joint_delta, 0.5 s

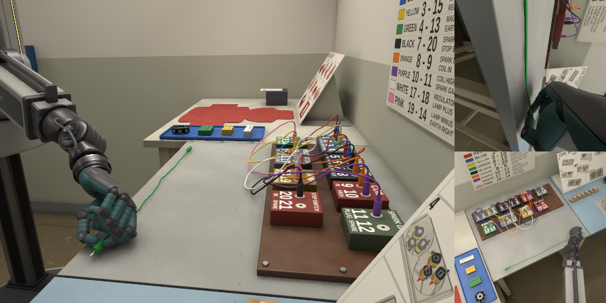R joints 30 76 21 -50 -22 -11, 579 -399 9, -1 -82 -57, 100 -1 -1, 0, tips 17 36 103, 19 58 103, 6 33 81, -8 30 74, -16 31 64. Torso joints 609. Base. Camera 880 -816 314, -20 93 -30, 98 20 -2

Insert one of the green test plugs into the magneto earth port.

R500523496541484455501t501502499i500499500m501500494r500499494l500501497 B500500500
